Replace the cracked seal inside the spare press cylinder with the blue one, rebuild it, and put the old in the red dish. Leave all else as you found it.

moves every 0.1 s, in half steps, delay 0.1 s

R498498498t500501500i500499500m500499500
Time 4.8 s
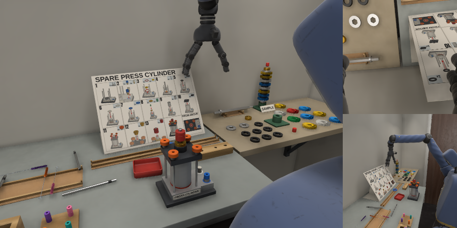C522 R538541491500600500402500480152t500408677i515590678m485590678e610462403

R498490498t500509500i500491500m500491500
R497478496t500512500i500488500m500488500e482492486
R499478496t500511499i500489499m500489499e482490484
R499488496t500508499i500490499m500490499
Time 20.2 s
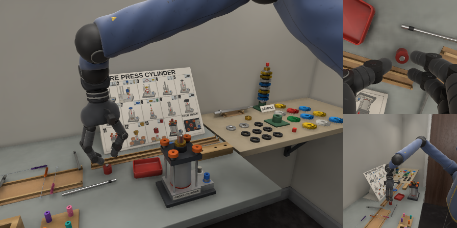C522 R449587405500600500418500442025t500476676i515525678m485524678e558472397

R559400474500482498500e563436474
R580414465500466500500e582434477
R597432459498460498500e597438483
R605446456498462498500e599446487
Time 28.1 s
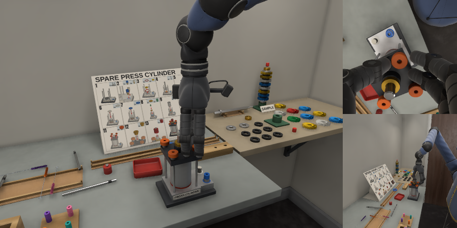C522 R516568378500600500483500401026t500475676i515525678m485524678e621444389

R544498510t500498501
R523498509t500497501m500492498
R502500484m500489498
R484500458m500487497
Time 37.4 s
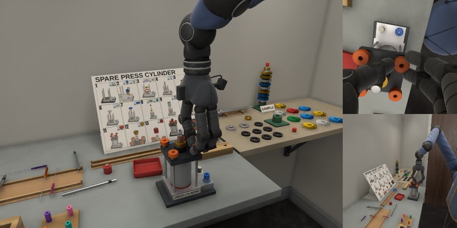C522 R516567377500600500545500411012t500481676i515517678m485515677e622441383

R498494498500504502500t500510496i500491497m500492497
R498496498502514500500t500502499i500498499m500498499
R499498496502546500500t500499500i500501500m500501500
R499498494500578500500t500497500i500502500m500502500e503514522
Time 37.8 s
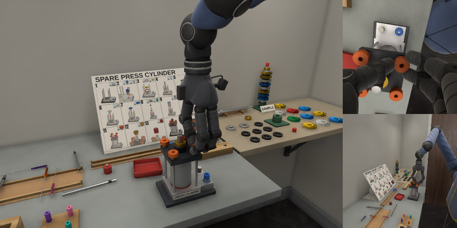C522 R516567377500600500541500409013t500481676i515518678m485516678e622441384

R499498496500592500500i500503500
R499498496500596500500m500502500e501518526
R501500496500598500500
R502498498500594500500t500499500i500498500m500498500e501518524
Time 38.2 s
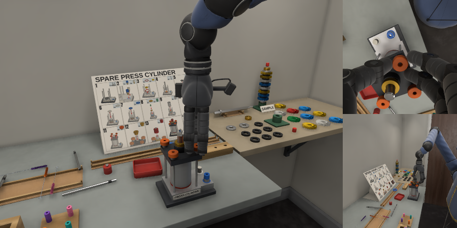C522 R516567377500600500478500402019t500477676i515520678m485518678e623444389

R502498498500566500500i500495500
R502498498500530500500
R500498498500506498500t500503499i500499499
R500498498500492498500t500509498i500495498m500494498
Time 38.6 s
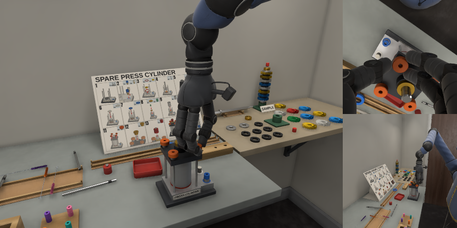C522 R516567377499600500434500424018t500476676i515518678m485517678e624446392

R498498498500462500500t500515495i500491496m500490496
R498496500500428500500t500515494i500489495m500488495e502488482
R496494499500408500500t500515494i500488495m500488495
R496494499502404500500e499482476
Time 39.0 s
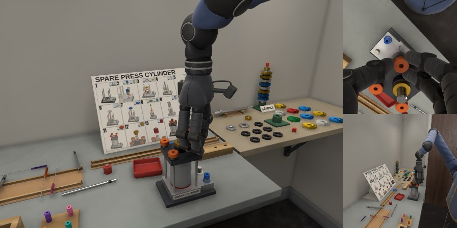C522 R516567377500600500458500409013t500481675i515517677m485515677e623445390

R496492499500404502500i500488496e501482474
R496492497500404500500e501482474
R496492499500426500500e501488480
R496492499500464500500
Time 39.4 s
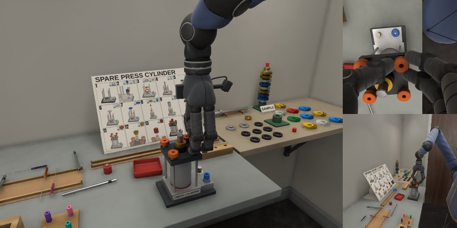C522 R516567377500600500530500404012t500481675i515516677m485515677e622441385

R498498498
hold
hold
R500484498
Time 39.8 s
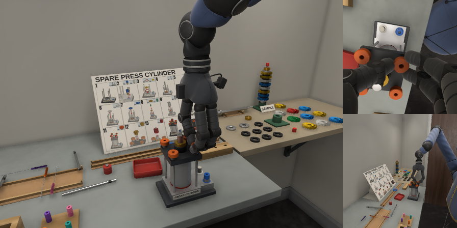C522 R515566377500600500545500410012t500481675i515516677m485515677e623440383

R500468500
R504454512500496500500
R508452527500486500500
R513470541500462500500e521488479
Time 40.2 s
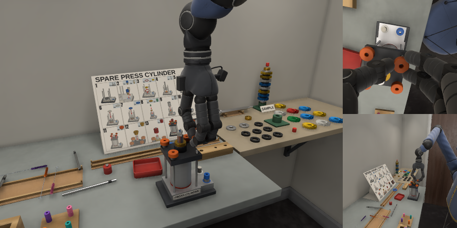C522 R516560378500600500545500411012t500481675i515516677m485515677e625439381

R515492551502436500500e514488480
R518510562502424500500e509494489
R522520572500420500500e508498497
R524524572500420500500e504500499
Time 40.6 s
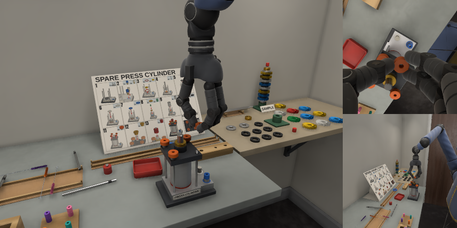C522 R519558390500600500578500437012t500481675i515516677m485515677e629437377

R521530564502422500500e499504506
R517544554502432502500e501522538
R514558545502448502500e506546576
R512576533502470500500e500558589
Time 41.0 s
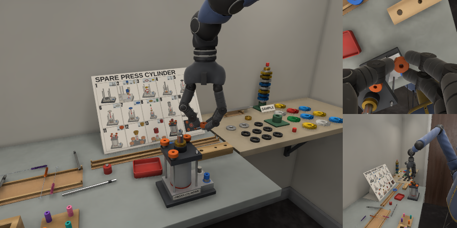C522 R524565404500600499599500489012t500481675i515516677m485515677e629439381

R507586519
R503590508
R500592500
R499584496
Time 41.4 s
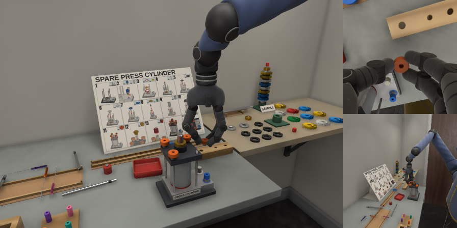C522 R526584410500600499600500502012t500481675i515516677m485515677e627450397

R499566496e487550556
R499544496e499546551
R500526498e498530531
R500512498t500507498i500494498m500494498
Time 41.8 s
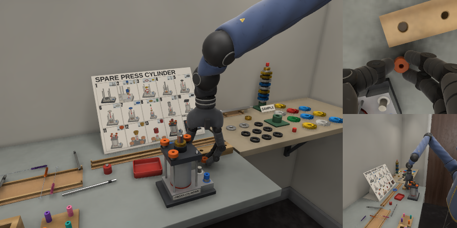C522 R526599410500600500600500502012t500481675i515516677m485515677e624459407

Rt500499500i500499500m500499500
Rt500499500i500501500m500502500
Rt500498500i500503500m500503500
Rt500497500i500504500m500504500
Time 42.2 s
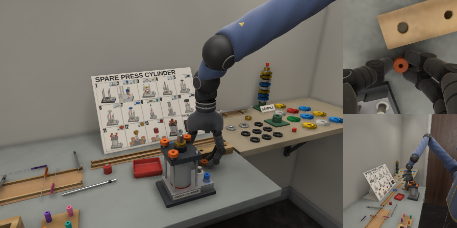C522 R526601410500600500600500502015t500478676i515517678m485516678e623461409

Ri500504500
Rm500502500
Ri500503500m500505500
Rt500499500i500503500
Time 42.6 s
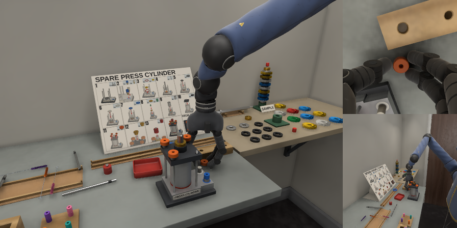C522 R526601410500600500600500502022t500476676i515521678m485520678e623461409

hold
hold
Rt500499501
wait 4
R498498498
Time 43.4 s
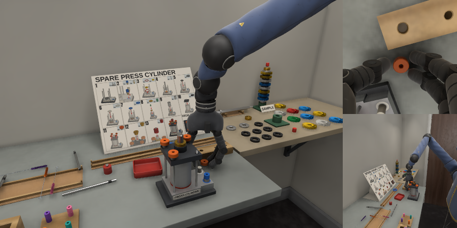C522 R526601410500600500600500502027t500474677i515524678m485524678e623461409

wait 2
R500498498
hold
R500496498
R500484498
R500466498
R500442498
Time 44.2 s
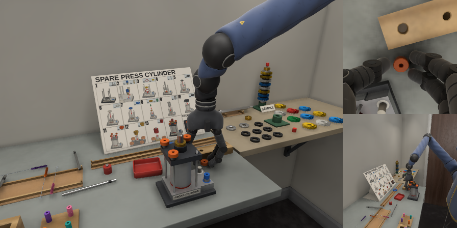C522 R526599411500600500600500502027t500474677i515524678m485524678e624460408

R497420496e524468465
R495400495e524458452
R489388491e519456449
R478394483500508500500e506462455
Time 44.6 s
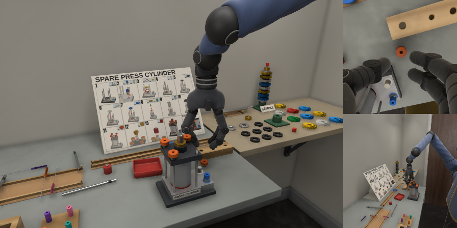C522 R525581410499600500600501502027t500474677i515524678m485524678e629453400

R469408476500520498500
R471436476500544498500
R473462479500568500500
R475474481500578500500e485508510
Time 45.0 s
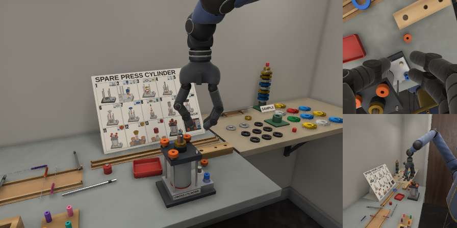C522 R520563406500600501597500478027t500474677i515524678m485524678e629446392

R475474479500580500500e481506507
R470476474500580498500e477506509
R468478472500582500500e473510512
R466480470500580500500e473510512
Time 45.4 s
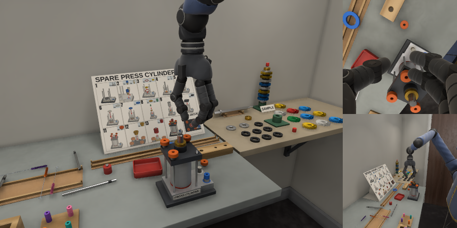C522 R514558401500600500567500426027t500474677i515524678m485524678e625448394

R464480469500580500500e469510512
R462480469500580500500e465510513
R462482469500580500500e465510513
R464482470500580500500e467512512
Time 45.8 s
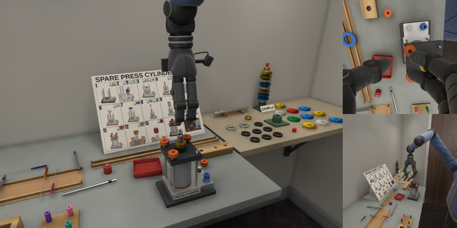C522 R506554395500600501512501401027t500474677i515524678m485524678e618449396

R468486474500580500500e467514512
R475492477500580500500e474516516
R479498481500576500500e476518519
R475516479500554500500e471522522
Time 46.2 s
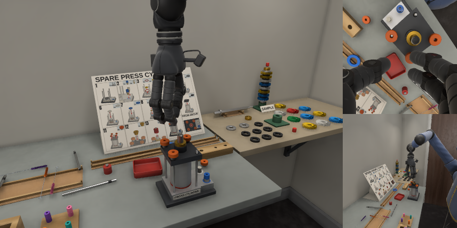C522 R500552390500600501453501412027t500474677i515524678m485524678e612451398

R471532476500528500500e464524521
R480536483500512500500e474522520
R491532491e488518520
R499518494
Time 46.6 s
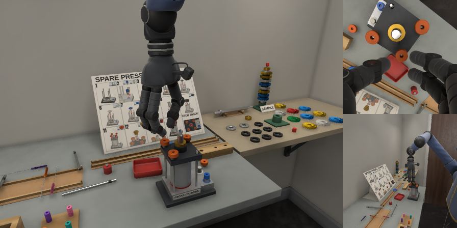C522 R496559387500600500436501423027t500474677i515524678m485524678e605456401

hold
hold
hold
R498512498
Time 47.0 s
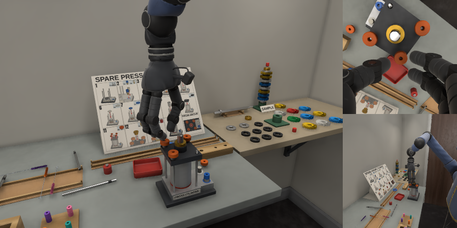C522 R496560386500600500436500423027t500474677i515524678m485524678e604457403

R497526496
R497530496
R497526496
R499516496
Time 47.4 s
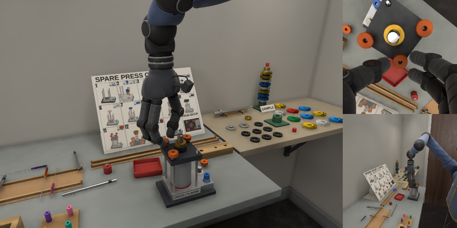C522 R495566386500600500436500423027t500474677i515524678m485524678e603459405

hold
hold
hold
R466500486e469502492
R441502482e444504487
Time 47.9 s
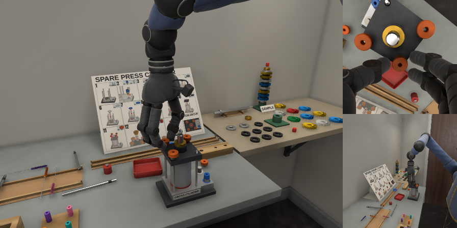C522 R495567386500600500436500423027t500474677i515524678m485524678e603460406

R453502510e461506495
R485502538t500508498e497508508
R522498542e530506516
R545498518t500501499e547502516
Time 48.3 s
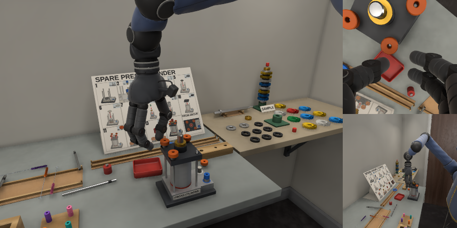C522 R487568389501600500436501423028t500473677i515524678m485524678e595461404

R551496485e548500512
R545496460t500499500i500499500e537498505
R520500453i500493499e510498499
R489498459e481498494
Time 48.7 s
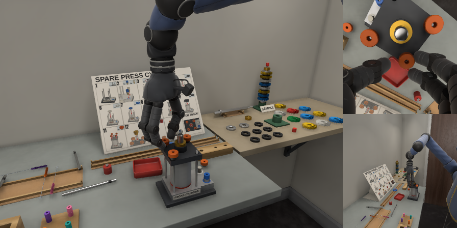C522 R497568388499600500436500423029t500474676i515528678m485524678e605460407

R459500483e459502493
R444500503e451504492
R450500501t500506499
R469500492t500510498
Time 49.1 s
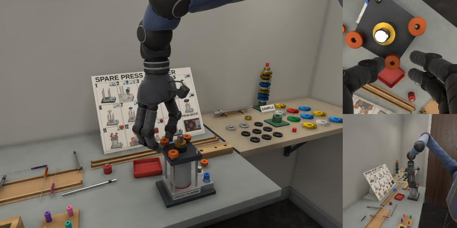C522 R491568385500600501436501423036t500466678i515524678m485525678e598460404

R488498516t500511498
R502498542t500511498
R524498541t500503499
R541498519t500498500e544500514
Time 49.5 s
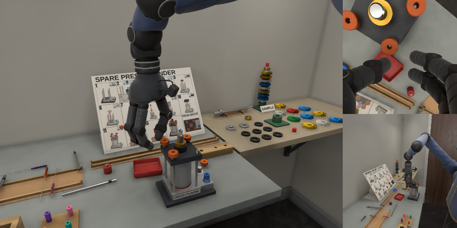C522 R488568389500600500436500423025t500476676i515524678m485525678e596461405

R549496486500500500500e545496508
R545496460t500497501i500499500e537496503
R522500453i500493498
R489498461
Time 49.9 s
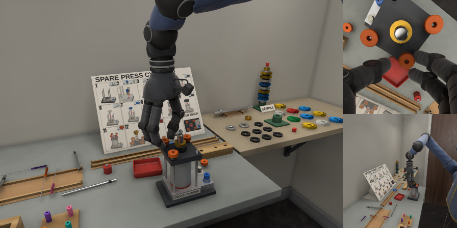C522 R497568388500600500436500423029t500475676i515528679m485525678e605460406

R459500483i500499500m500499500
R444498503
R452500500t500506498
R469500492t500510498
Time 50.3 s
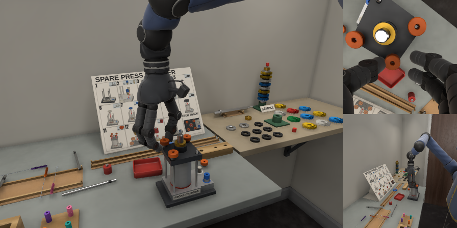C522 R491567385500600500436500423036t500466678i515525678m485524678e598460405

R486498516t500511498e496502501
R500498542t500510498e511502507
R524498541t500503499
R543498519t500498500
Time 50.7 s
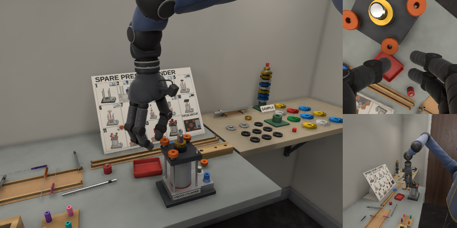C522 R488568389500600500436500423025t500476676i515525678m485524678e596460404

R549496486t500497501
R543496460
R522498453i500492498
R491498459t500499500e483496492
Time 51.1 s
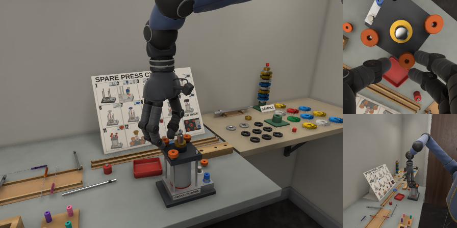C522 R497567388500600500436500423029t500475676i515528679m485524678e605460407

R459500481i500499500e460498487
R444500503e450502490
R450500503t500506499
R469500494t500510498
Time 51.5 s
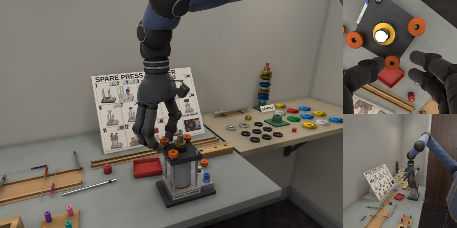C522 R491567385500600500436500423036t500466678i515524678m485525678e598459404

R488498516t500511498
R502498542t500510498
R522498542t500503499
R541498519t500498500
